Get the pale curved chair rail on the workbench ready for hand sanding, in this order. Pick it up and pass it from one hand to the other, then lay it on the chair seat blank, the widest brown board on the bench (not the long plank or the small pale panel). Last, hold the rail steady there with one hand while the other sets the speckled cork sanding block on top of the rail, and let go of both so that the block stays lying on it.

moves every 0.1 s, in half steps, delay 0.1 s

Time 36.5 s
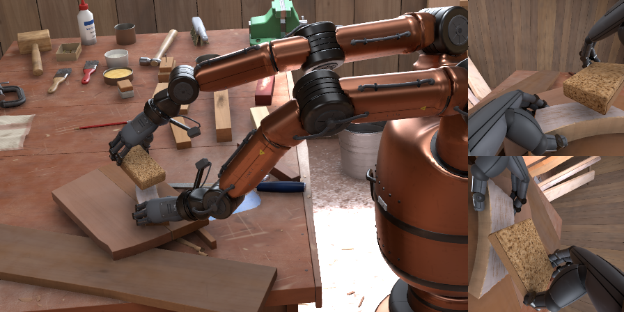C529 R428714638469584545423505437056t513507605i518575606m503575605r489567602e535656645 L440732611465559573593512536044t513491605i518434606m503435605r490436602e530655572

R500498500 Lt503462489i499521495r499506499
hold
R500502500497500499500t501537491r500498500
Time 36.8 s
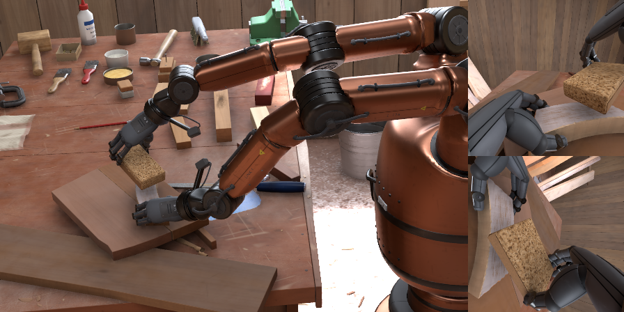C529 R428714638469584545423505437056t513507605i518575606m503575605r489569602e535656645 L440732611465559573593512536044t513491605i518434605m503435605r489436602e530655572

R502510499493500497500
R503518498485498496500
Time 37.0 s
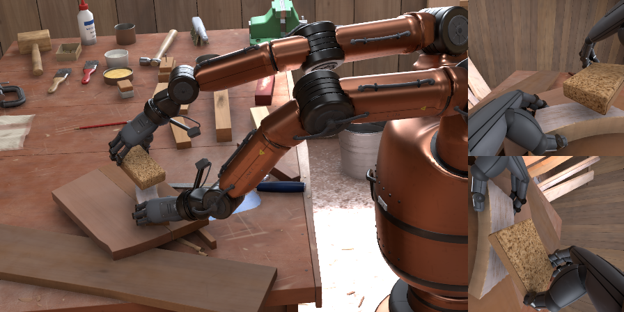C529 R428714638469585544423505437056t513507605i518575606m503576605r489568602e535656645 L440732611465559573593512536044t513491605i517434605m503435605r489436602e530655572

R504528495477496494500r500502500
R505534497474496494500
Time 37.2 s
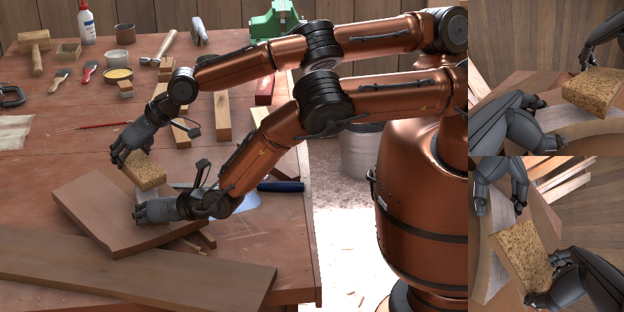C529 R429717637470588538423502436056t512507605i518575606m503576605r489567602e534656647 L440732611465559573593512536044t513491605i517434605m503435605r489436602e530655572

R505536497474496494500
R504532495477496494500t503537491r500498500
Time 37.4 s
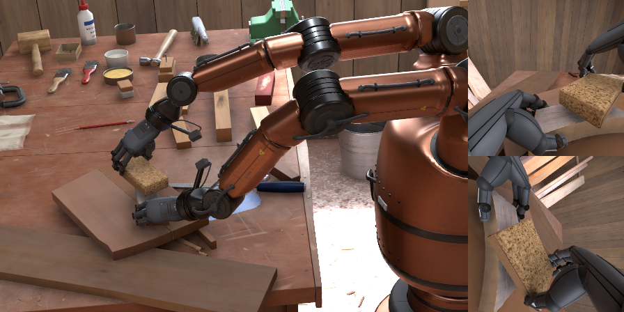C529 R430721637472592528424497435056t512507605i518575606m503576605r489569602e533656650 L440732611465559573593512536044t513491605i517434605m503435605r489436602e530655572

R502524496486498497500
R502516499494498499500
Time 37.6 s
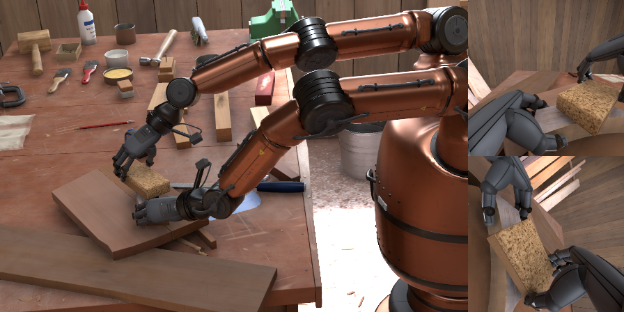C529 R430724636474594521425493435056t512507605i518575606m503576605r489568602e532657653 L440732611465559573593512536044t513491605i517434605m503435605r489436602e530655572

R502512499r500502500
R500508500
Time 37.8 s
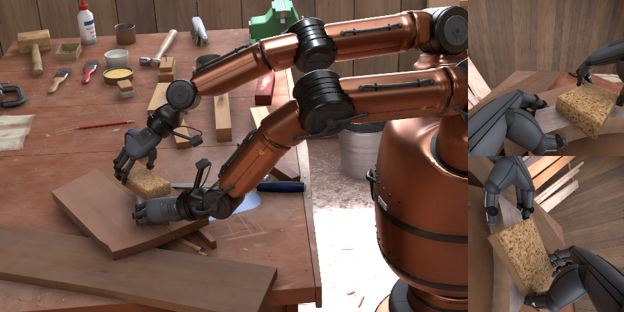C529 R430726636474594520425493434056t512507605i518575606m503576605r489567602e531658654 L440732611465559573593512536044t513491605i517434605m503435605r489436602e530655572

hold
Rr500499500
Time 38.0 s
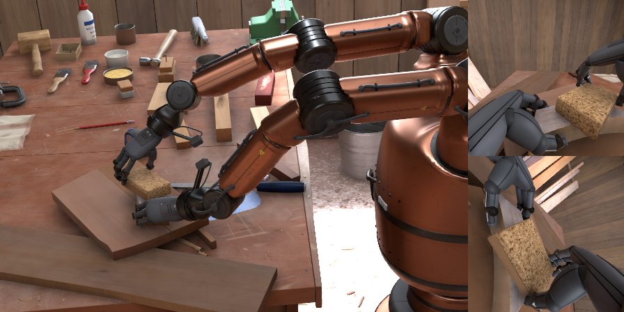C529 R430726636474594520425493434056t512507604i518575606m503576605r489569602e531659654 L440732611465559573593512536044t513491605i517434605m503435605r489436602e530655572

Rt504537491i499478498r500497500
hold
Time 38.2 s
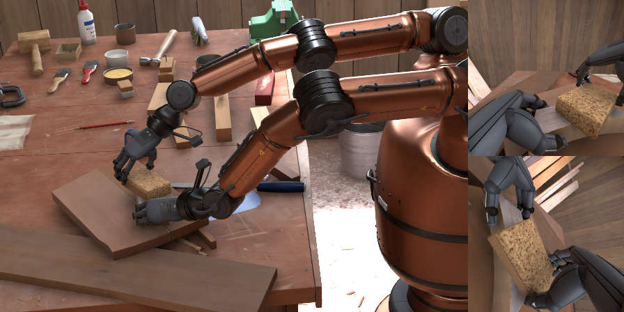C529 R430726636474594520425493434056t512507604i517575606m503576605r489568602e531659654 L440732611465559573593512536044t513491605i517434605m503435605r489436602e530655572

Rt502521497i500488500m500491499r500499500
Rt500502500i501499500m500499500r500502500
Rt500498500i501502500m500502500r500504500
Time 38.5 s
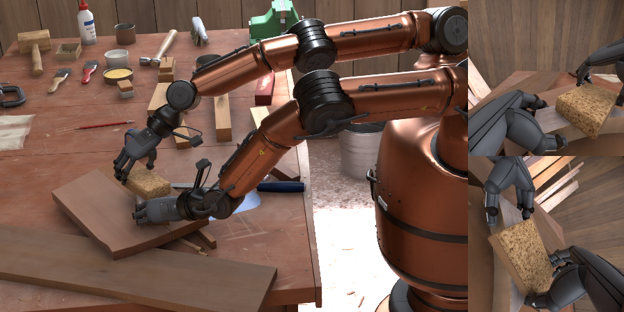C529 R430726636474594520425493434056t512507604i517576606m503576605r489567602e531659654 L440732611465559573593512536044t513491605i517434605m503435605r489436602e530655572

Rt500496500i500504500m500504500r500506500
Rt501489499i500508500m500509500r500512500
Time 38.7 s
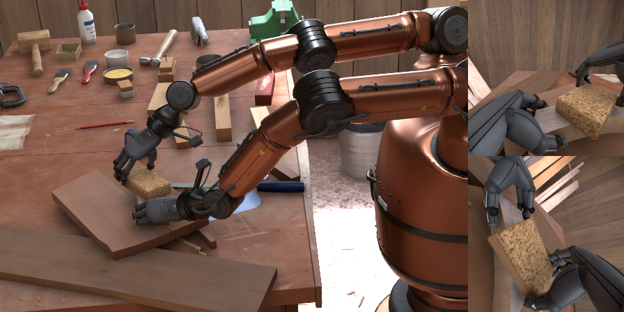C529 R430726636474595520425493434060t511505604i518577605m503577605r489569602e531659654 L440732611465559573593512536044t513491605i517434605m503435605r489436602e530655572

Rt501486499i500511499m500512500r500512500
Rt501492500i500506499m501505500r500510500
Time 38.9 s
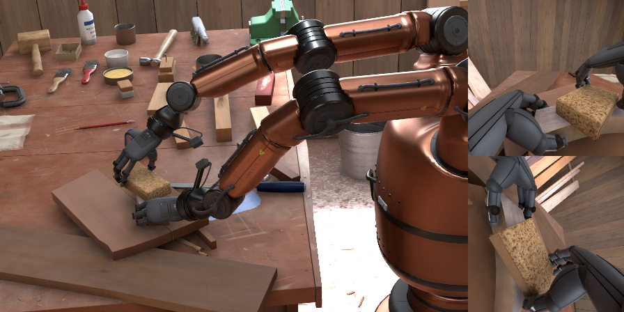C529 R430727636474595520425493434067t511501604i518581606m503581605r489574602e531659654 L440732611465559573593512536044t513491605i517434605m503435605r489436602e530655572

Rt501499500i500499500m501498500
Ri500496501
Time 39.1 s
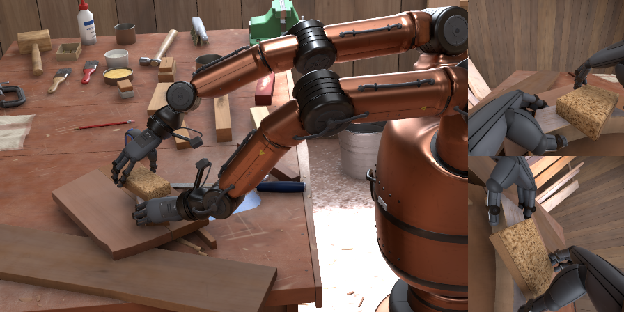C529 R430727636474595520425493434081t512492604i518587605m503587605r489583602e531659654 L440732611465559573593512536044t513491605i517434605m503435605r489436602e530655572

hold
Rt500501500
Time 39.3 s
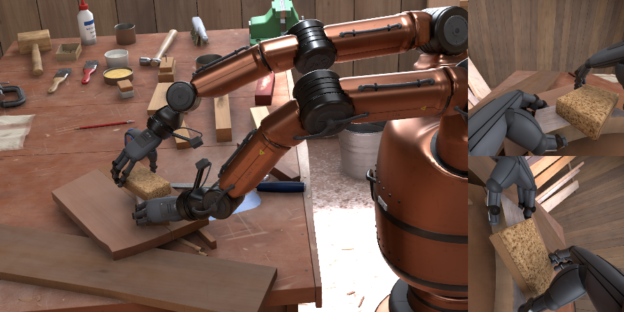C529 R430727636474595520425493434077t513494604i518584605m504584606r489584602e531659654 L440732611465559573593512536044t513491605i517434605m503435605r489436602e530655572

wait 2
R502492499 Lt501478496i500512498m501508498r500503499
R505482497 Lt500498500i500501500m500501500r500501500
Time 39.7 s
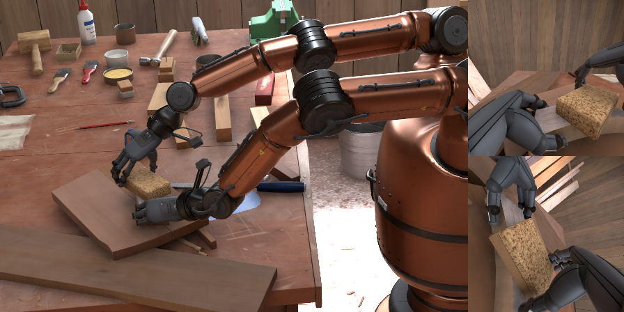C529 R430727636474595520425493434076t513495604i518584606m504584606r489584602e531659654 L440732611465559573593512536044t513491605i517434605m503435605r489436602e530655572

R508464494 Lt500502500i500498500m500498500r500498500
R509448492 Lt500503500i500496500m500496500r500496500
